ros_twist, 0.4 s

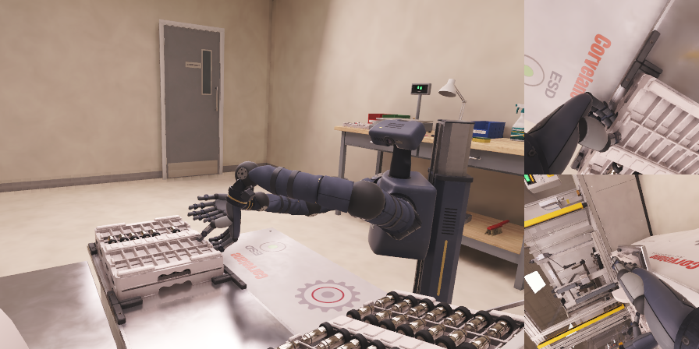R 659 288 851, 16 75 65, 74 34 -58, 28, tips 56 104 74, 26 141 100, 5 153 102, -18 145 97, -40 123 85. L 604 497 761, 80 33 -50, 46 20 87, 17, tips 15 -30 125, 21 -61 125, 4 -62 125, -12 -62 122, -28 -64 109. Camera 260 1369 1158, 21 -95 -21, -97 -22 4

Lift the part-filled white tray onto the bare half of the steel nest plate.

right_twist: {linear: {x: 0.000, y: 0.000, z: 0.000}, angular: {x: 0.00, y: 0.00, z: 0.00}}
right_gripper: {position: 0.028}
right_thumb: {thumb_x: 0.000, thumb_y: 0.000, thumb_z: 0.000}
right_index: {index_x: 0.000, index_y: 0.000, index_z: 0.000}
right_middle: {middle_x: 0.000, middle_y: 0.000, middle_z: 0.000}
right_ring: {ring_x: 0.000, ring_y: 0.000, ring_z: 0.000}
right_little: {little_x: 0.000, little_y: 0.000, little_z: 0.000}
left_twist: {linear: {x: 0.001, y: 0.002, z: 0.000}, angular: {x: 0.00, y: 0.00, z: 0.00}}
left_gripper: {position: 0.001}
left_thumb: {thumb_x: 0.000, thumb_y: -0.003, thumb_z: -0.001}
left_index: {index_x: 0.000, index_y: 0.000, index_z: 0.000}
left_middle: {middle_x: 0.000, middle_y: 0.000, middle_z: 0.000}
left_ring: {ring_x: 0.000, ring_y: 0.000, ring_z: 0.000}
left_little: {little_x: 0.000, little_y: 0.000, little_z: 0.000}
